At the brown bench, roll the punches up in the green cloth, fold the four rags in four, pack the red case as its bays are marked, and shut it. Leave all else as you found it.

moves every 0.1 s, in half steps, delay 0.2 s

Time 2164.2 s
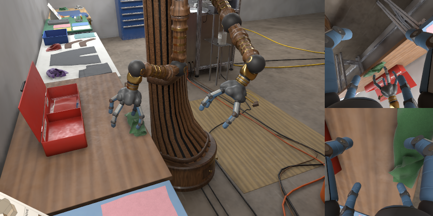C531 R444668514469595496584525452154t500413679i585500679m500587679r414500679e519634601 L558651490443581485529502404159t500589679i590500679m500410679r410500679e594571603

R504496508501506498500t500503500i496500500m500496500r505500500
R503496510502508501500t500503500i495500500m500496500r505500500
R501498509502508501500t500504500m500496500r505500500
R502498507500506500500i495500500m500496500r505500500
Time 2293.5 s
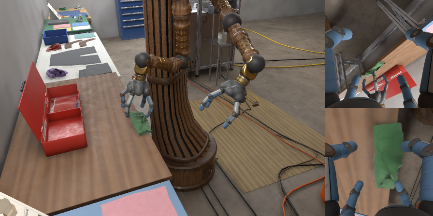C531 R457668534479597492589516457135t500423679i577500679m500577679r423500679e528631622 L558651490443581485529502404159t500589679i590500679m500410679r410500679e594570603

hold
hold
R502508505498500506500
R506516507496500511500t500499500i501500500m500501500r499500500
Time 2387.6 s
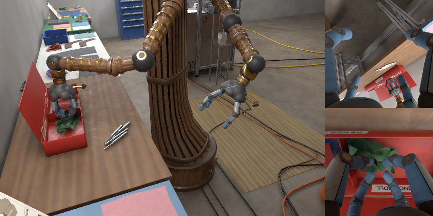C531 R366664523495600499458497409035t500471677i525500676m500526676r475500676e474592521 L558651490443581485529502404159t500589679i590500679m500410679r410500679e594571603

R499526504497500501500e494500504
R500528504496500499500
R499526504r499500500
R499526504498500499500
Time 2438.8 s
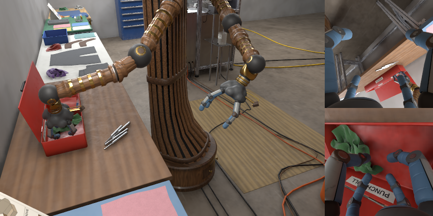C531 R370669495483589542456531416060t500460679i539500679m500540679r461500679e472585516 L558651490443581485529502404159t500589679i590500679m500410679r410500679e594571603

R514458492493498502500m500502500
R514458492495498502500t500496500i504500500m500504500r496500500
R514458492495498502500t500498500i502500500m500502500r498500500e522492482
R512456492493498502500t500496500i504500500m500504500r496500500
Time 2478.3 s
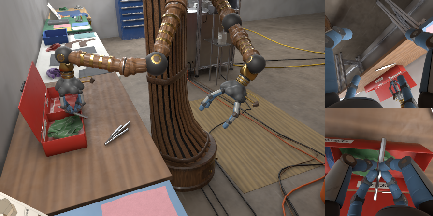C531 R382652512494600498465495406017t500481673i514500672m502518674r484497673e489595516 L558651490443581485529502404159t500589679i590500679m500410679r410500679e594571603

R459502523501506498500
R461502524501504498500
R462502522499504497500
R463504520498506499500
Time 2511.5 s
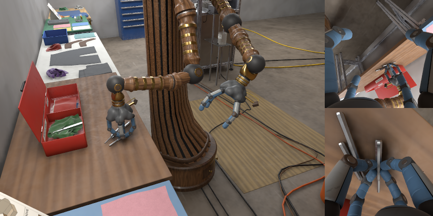C531 R444681495500600500512500401015t500482675i516502674m502516674r482498675e536620543 L558651490443581485529502404159t500589679i590500679m500410679r410500679e594571603

R499484504
R499484504
R501490503
hold
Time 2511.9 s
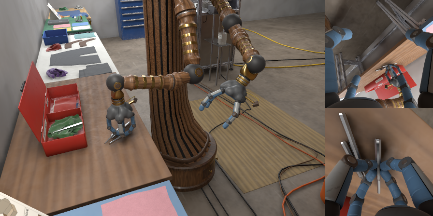C531 R444679495500600500512500401014t500482674i515502674m503515673r483497674e536620543 L558651490443581485529502404159t500589679i590500679m500410679r410500679e594571603

R499496502
R499496504
R499494504
R495476502499500502500
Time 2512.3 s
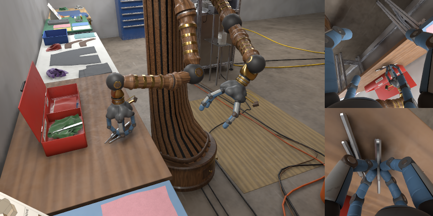C531 R444678495500600500512500401014t500482674i515502674m503515673r483497674e536620542 L558651490443581485529502404159t500589679i590500679m500410679r410500679e594571603

R492456499498500506500
R490448498497500507500
R489448502497500507500e501490485
R471452510498504506500
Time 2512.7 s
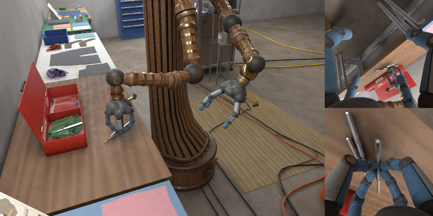C531 R442672495497600499512499401014t500482674i515502674m503515673r483497674e536620542 L558651490443581485529502404159t500589679i590500679m500410679r410500679e594571603

R453456519496510505500
R444460524495512507500
R443458526495512507500
R446456525497512507500e476486474
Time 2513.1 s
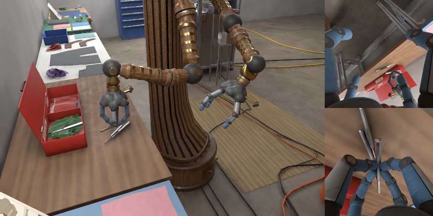C531 R435662497493600497508498400014t500482674i515502674m503515673r483497674e534618538 L558651490443581485529502404159t500589679i590500679m500410679r410500679e594571603

R447460523497512507500e474484471
R442474519497510503500e465482468
R437486515498510499500
R434492512499512497500
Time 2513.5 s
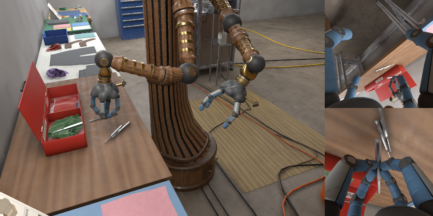C531 R423654501488599496499495400014t500482674i515502674m503515673r483497674e528615533 L558651490443581485529502404159t500589679i590500679m500410679r410500679e594571603

R434494512501512498500
R434494512500512500500
R436492512498510499500
R438490513499510497500e445468471
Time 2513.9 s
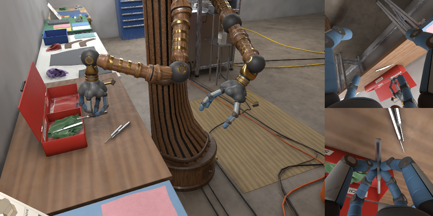C531 R408653504490599497490496401013t500482674i515502674m503515673r483496674e516610526 L558651490443581485529502404159t500589679i590500679m500410679r410500679e594571603

R436492512499512497500e442466472
R434492510499512497500e442468478
R436494512501510498500e442470485
R443498515500508500500e448474491
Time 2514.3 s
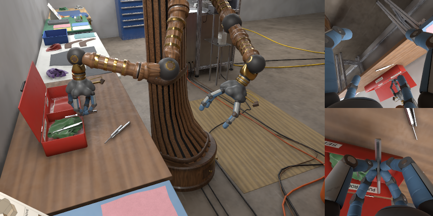C531 R394652506492600497482495402013t500482674i515502674m503515673r483496674e503603520 L558651490443581485529502404159t500589679i590500679m500410679r410500679e594571603

R449502515500508500500
R453504517501506498500
R453504517499506497500
R451502516499506497500
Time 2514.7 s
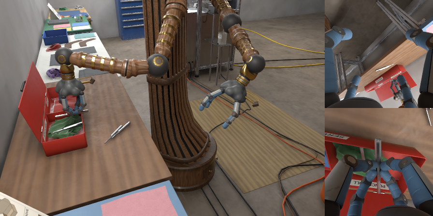C531 R382652508494600498476497403013t500482674i515502674m503515673r483496674e491598518 L558651490443581485529502404159t500589679i590500679m500410679r410500679e594571603

R451504516501506498500
R453504517501506498500
R458506516501504498500
R473514509507502503500
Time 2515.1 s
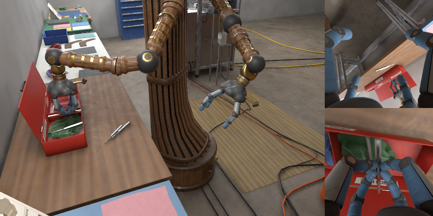C531 R372654511496600499471498404013t500482674i515502674m503515673r483496674e479593519 L558651490443581485529502404159t500589679i590500679m500410679r410500679e594571603

R490526503513502505500
R503534499518502504500
R503532497518500504500e502502501
R501532498518500504500
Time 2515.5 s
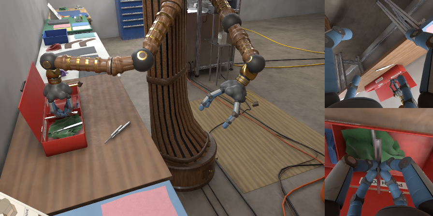C531 R367659513496600506469504405013t500482674i515502674m503515673r483496674e474592521 L558651490443581485529502404159t500589679i590500679m500410679r410500679e594571603

R500532500518500504500
R501530503516500504500
R502526501513500505500
R502524501511500504500
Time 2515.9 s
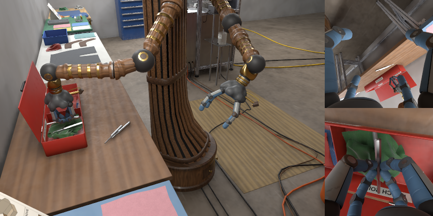C531 R367666512493598520469517406013t500482674i515502674m503515673r483496674e474593522 L558651490443581485529502404159t500589679i590500679m500410679r410500679e594571603

R500524500511500504500
R500526500509500505500
R500524500509500505500
R499516502
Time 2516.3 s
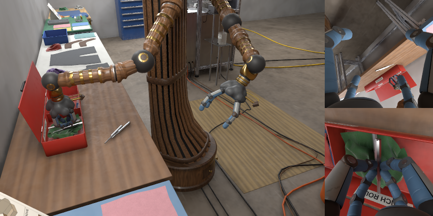C531 R367672512490595529468524408013t500482674i515502674m503515673r483497674e474594523 L558651490443581485529502404159t500589679i590500679m500410679r410500679e594571603

R500510504502500501500
R500508504
R499506502
hold
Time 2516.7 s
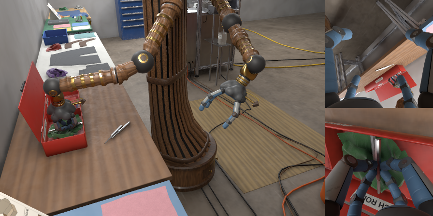C531 R367676512488594532468527409013t500482674i515502674m503515673r483497674e473595524 L558651490443581485529502404159t500589679i590500679m500410679r410500679e594571603

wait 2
R501498503t500502499i494498497m497495497r506504497
Rt500498501i501498500m497501500r500504500
Rt500491504i510498504m497510504r491503504
Rt500490504i513498505m497513505r489503505
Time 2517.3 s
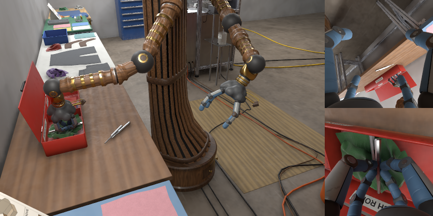C531 R367677512488594532468527409014t500482674i515502674m503515673r483497674e473595524 L558651490443581485529502404159t500589679i590500679m500410679r410500679e594571603

Rt500492503m499512505r489501504
Rm500506502r495501502
Rt500497501i504500501m500504501r496500501
R501496503t500498500
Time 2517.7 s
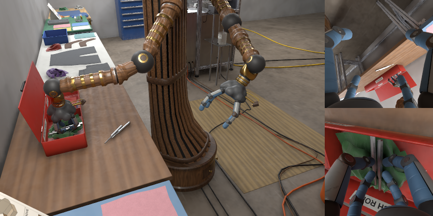C531 R367677512488594532468527409035t500473678i526500678m500527678r473500678e473595524 L558651490443581485529502404159t500589679i590500679m500410679r410500679e594571603

R501488503t500498500i503500500m500502500r497500500
R500478500
R501464498t500499500
R505450493
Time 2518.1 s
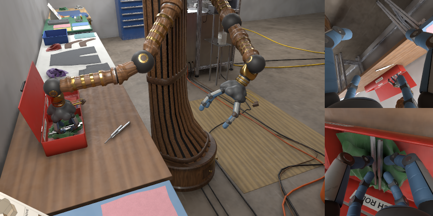C531 R367676512488594532468527409041t500470679i530500679m500530679r470500679e473595524 L558651490443581485529502404159t500589679i590500679m500410679r410500679e594571603

R504456495
R501478498
hold
hold
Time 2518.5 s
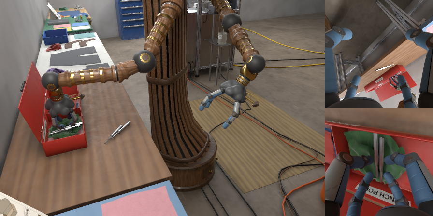C531 R368667510488594532468526409042t500469679i531500679m500531679r468500679e475594522 L558651490443581485529502404159t500589679i590500679m500410679r410500679e594571603

hold
R503478497492498499500t500499500i501500500m500501500
R505460491484498498500r499500500e511490483
R505452491482500497500m500501500
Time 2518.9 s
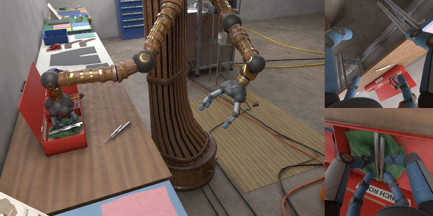C531 R368667510488594532468527409043t500469679i531500679m500531679r468500679e475594522 L558651490443581485529502404159t500589679i590500679m500410679r410500679e594571603

R505452491482500497500
R505454491482500497500
R508458490482498497500
R528472483485496499500
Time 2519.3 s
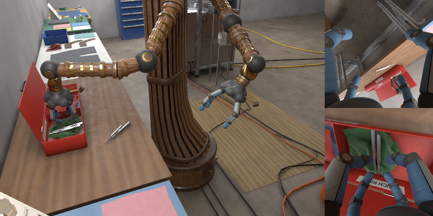C531 R369658507489597519469515406044t500468679i532500679m500532679r468500679e478592518 L558651490443581485529502404159t500589679i590500679m500410679r410500679e594571603

R550484476491496501500
R560492471495496502500
R562492472495496502500e557514489
R560492471495496502500
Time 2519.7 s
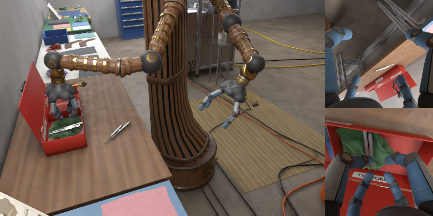C531 R374652503489599509471505405044t500468679i532500679m500532679r468500679e485594516 L558651490443581485529502404159t500589679i590500679m500410679r410500679e594571603

R560492471495494502500
R559494473496494500500
R559492473496496500500
R560492471495496502500
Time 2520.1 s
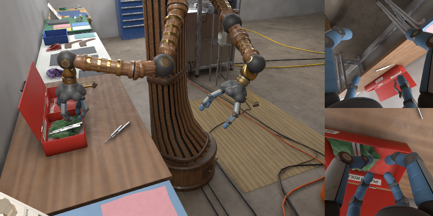C531 R389650495485599504475500403044t500468679i532500679m500532679r468500679e499598516 L558651490443581485529502404159t500589679i590500679m500410679r410500679e594571603

R555492472495496502500
R535496485497496501500
hold
hold
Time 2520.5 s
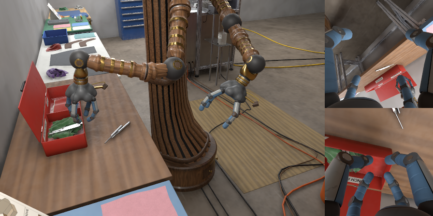C531 R400649489483599500478497403044t500468679i532500679m500532679r468500679e511602518 L558651490443581485529502404159t500589679i590500679m500410679r410500679e594571603

hold
R530506524500488500500e526518516
R560514544500476500500
R574518553500470500500
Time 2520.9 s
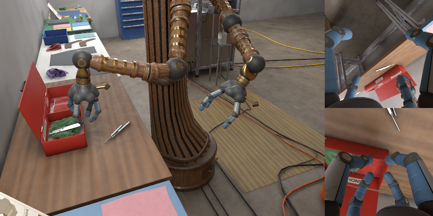C531 R403649488483599500479496402044t500468679i532500679m500532679r468500679e512603518 L558651490443581485529502404159t500589679i590500679m500410679r410500679e594571603

R574518553500470500500
R572520553500470500500
R569520549501470498500e541548584
R556526540502476494500e527532564
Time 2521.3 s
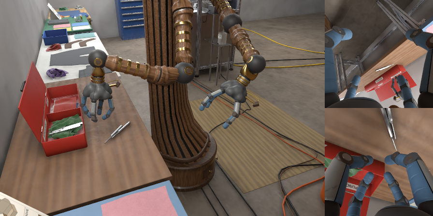C531 R418652497482598496499496400044t500468679i532500679m500532679r468500679e524615532 L558651490443581485529503404159t500589679i590500679m500410679r410500679e594571603

R541534528504484491500
R537538522504488491500
R537538522505490491500
R537536522505490491500
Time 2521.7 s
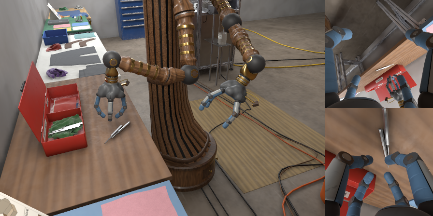C531 R430658505485599494516497401044t500468679i532500679m500532679r468500679e530623548 L558651490443581485529502404159t500589679i590500679m500410679r410500679e594571603

R536534524504488491500
R536534524504488491500e512510532
R533534521504490491500
R520528514503494493500
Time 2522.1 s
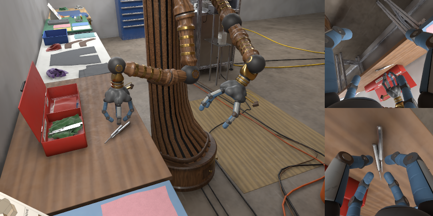C531 R438666509491600497525499403044t500468679i532500679m500532679r468500679e533627558 L558651490443581485529502404159t500589679i590500679m500410679r410500679e594571603

R506520507502498494500
R499516502502500494500
R497516501502500494500
R499516502501500496500
